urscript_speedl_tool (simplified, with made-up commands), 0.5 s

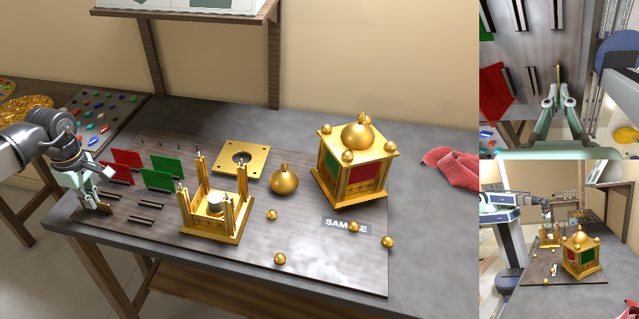R -393 610 545, 0 100 0, -29 0 -96, 2. Camera 659, -4 67 74, 100 6 0

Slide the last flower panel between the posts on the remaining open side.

speedl(in_tool([0.012, -0.006, -0.107, 0.00, 0.00, 0.00]), a=5)
rq_move(255)
